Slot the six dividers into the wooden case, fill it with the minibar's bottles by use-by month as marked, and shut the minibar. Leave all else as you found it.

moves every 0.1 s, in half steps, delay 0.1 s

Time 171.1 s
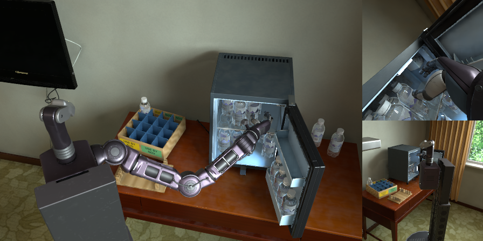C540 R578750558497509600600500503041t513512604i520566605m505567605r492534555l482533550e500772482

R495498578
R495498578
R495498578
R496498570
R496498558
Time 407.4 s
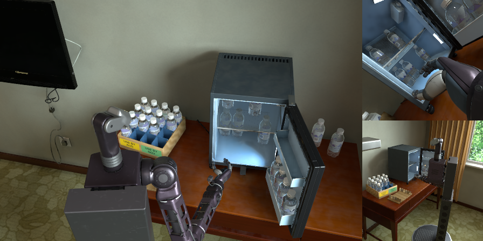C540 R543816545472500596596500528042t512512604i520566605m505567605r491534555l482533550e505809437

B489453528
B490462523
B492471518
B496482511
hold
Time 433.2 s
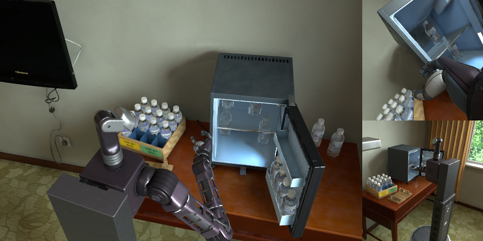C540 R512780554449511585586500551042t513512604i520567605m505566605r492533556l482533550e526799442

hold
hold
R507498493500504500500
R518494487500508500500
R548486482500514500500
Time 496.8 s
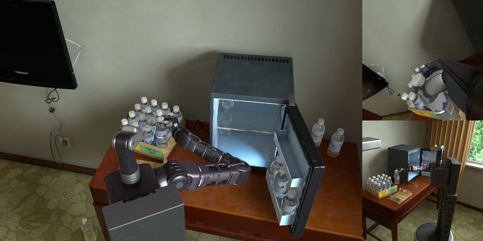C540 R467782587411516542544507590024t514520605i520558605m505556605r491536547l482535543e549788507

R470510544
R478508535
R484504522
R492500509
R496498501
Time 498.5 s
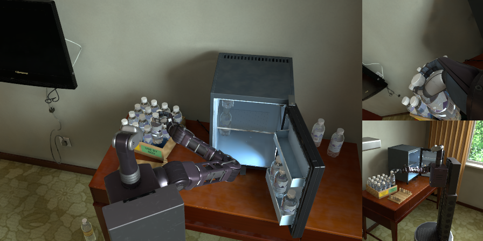C540 R463784593411516542543507590024t514520605i520558605m505556605r491536547l482535543e543793513

R506502501
R508504501
R508504499
R508504499
R508504501
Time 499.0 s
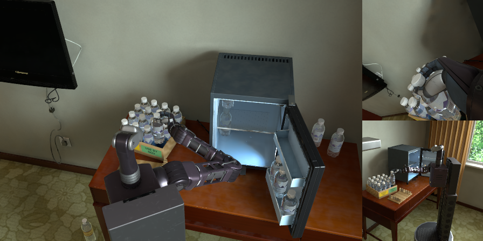C540 R465785594410516542543507590024t513520605i520558605m505556605r491536547l482535543e544792512

R508504501e507490497
R504506501e504494499
R498508502e500502500
R495510503
R495508503
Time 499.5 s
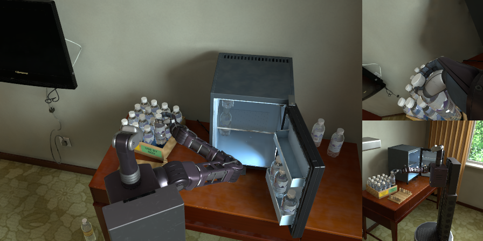C540 R466788595410516542543507590024t513520605i520558605m505556605r491536547l482535543e544793512

R498508502
R498512502
R498498500500500500500
R498498498498500500500
hold
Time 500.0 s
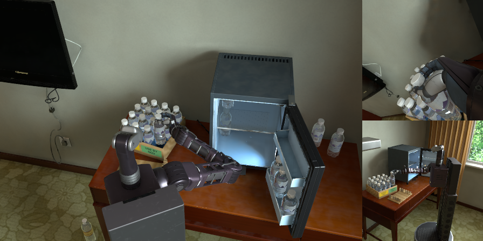C540 R466788595410515542543506590024t514520605i520558605m506556605r491536547l482535543e544793512

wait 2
R498500500
hold
R500494500
R500482498
R498480498
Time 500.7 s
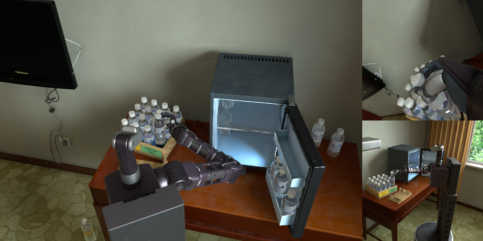C540 R467787595410516542543507590024t513520605i520558605m505556605r491536547l482535543e545792512

hold
hold
R498496498
hold
R498496498
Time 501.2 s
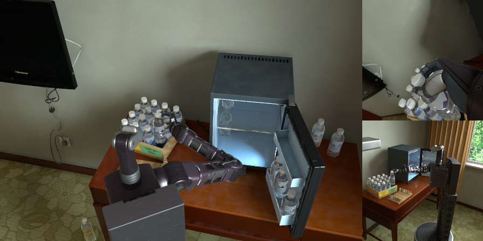C540 R466786595410516542543507590024t513520605i520558605m505556605r491536547l482535543e545791512

R497496495
R497498493
R497500491
R497500491
R497498491
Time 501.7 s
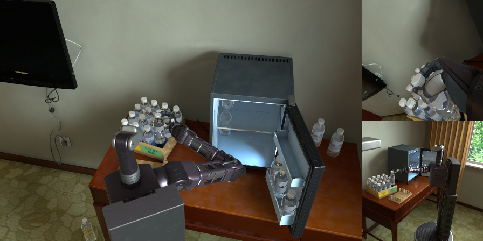C540 R466786594410516542543507590024t513520605i520558605m505556605r491536547l482535543e545792512

R497500493
R498504498
R498508502
R497508504
R495508503
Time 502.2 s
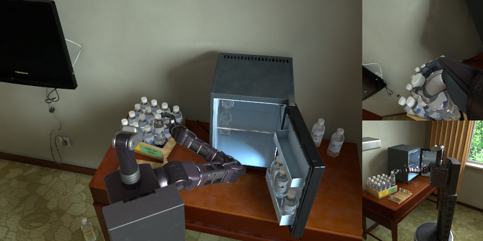C540 R466787594410516542543507590024t513520605i520558605m505556605r491536547l482535543e544793511

R496508501
R496508501
R498506502
hold
hold
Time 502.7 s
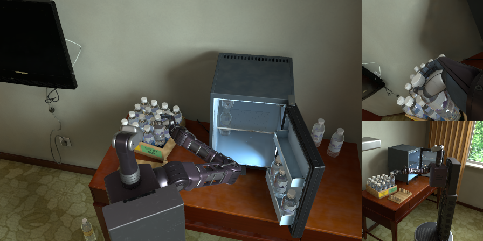C540 R466790595410516542543507590024t513520605i520558605m505556605r491536547l482535543e543795511

R498498498
hold
hold
R497508491502500498500t505520494
R499522482509500497500
R497538479511500498500
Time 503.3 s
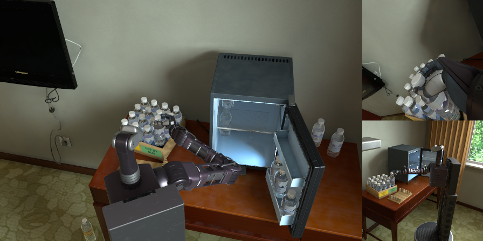C540 R465791594411516542543506590024t513520605i520558605m505556605r491536547l482535543e543797509

R498550486
R497556493e484538473
R499558496e484534477
R498550498e485528481
R498538498e486520486
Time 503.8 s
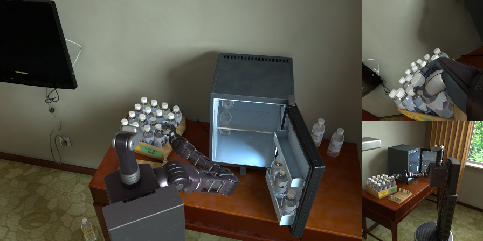C540 R466806592411515542543502590024t514520605i520558605m505556605r491536547l482535543e539807502

R498520498e491510490
Re499504496
hold
hold
hold
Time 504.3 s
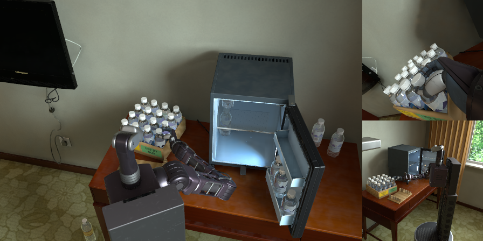C540 R466809592411515542543502590024t514520605i520558605m505556605r491536547l482535543e537809501

R496498497502500500500t503516495i499491498m499493497
Rt501506499i500497499m500497499
Rt500499500i500501500m500501500
R500498500t501497500i500503500m500503500
Rt501496500i500505500m500505500
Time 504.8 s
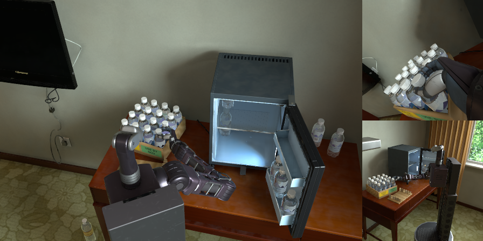C540 R465809592411514543543501590027t512518605i520559606m505557605r491536547l482535543e537809501

Rt501493500i500508500m500510500r500500501l500499501
Rt500495500i500505500r500498505l501498504
Rt499497500m500505500r500499504l500499503
Rt499500500m500501500r500498504l500499505
Rm500499500r500498503
